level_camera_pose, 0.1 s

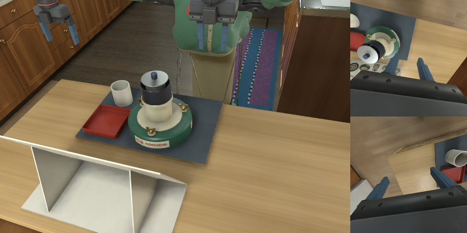R -441 441 916, 0 100 0, 94 0 -34, 110. L 78 357 656, 1 100 0, 94 -1 -34, 48. Camera 663, -4 68 73, 100 6 0
R390610479500600500594500466110 L520589414501600500594499466048

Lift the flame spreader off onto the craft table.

L507590413500600500594500466048
